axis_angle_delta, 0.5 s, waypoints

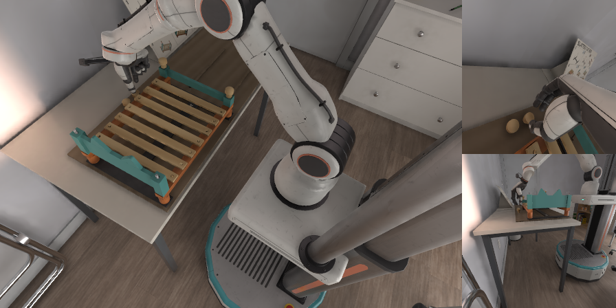R 774 -49 872, 0 -1 -100, 72 -70 0, 34, tips 21 39 176, 33 94 178, 9 94 178, -15 57 94, -30 55 85. Base. Camera 81 421 1617, 24 -48 -84, -83 -55 8

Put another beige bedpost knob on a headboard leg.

position: 0.1 -0.1 -3.7; rotation: 0.60 -0.80 0.00 0.9; gripper: 3.4; thumb: 0.0 0.1 0.0; index: 0.0 -0.1 0.0; middle: 0.0 -0.2 0.0; ring: 0.0 0.0 0.0; little: 0.1 0.0 0.0
base: 0.0 0.0 0.0
